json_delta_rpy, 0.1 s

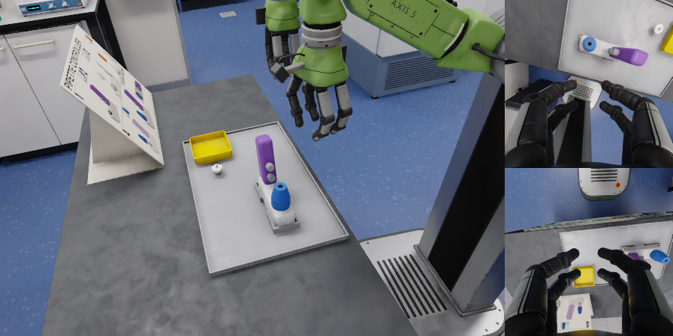R 460 -143 226, 1 0 -100, 0 100 0, 26, tips 18 -21 146, 18 21 146, -18 21 146, -18 -21 146. L 453 77 212, 1 0 -100, 32 -95 0, 35, tips 18 25 146, 18 -26 146, -18 -26 146, -18 26 146. Base. Camera 641 587 570, -10 -76 -65, -98 19 -7

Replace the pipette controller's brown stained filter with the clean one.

{"right": {"position": {"x": 2.3, "y": 0.2, "z": -1.0}, "rotation": {"roll": 0.0, "pitch": 0.2, "yaw": 0.0}}, "left": {"position": {"x": 2.3, "y": 0.2, "z": -1.0}, "rotation": {"roll": 0.0, "pitch": 0.2, "yaw": 0.0}}, "base": {"forward": 17.7, "left": -0.2, "turn_left": 1.3}}
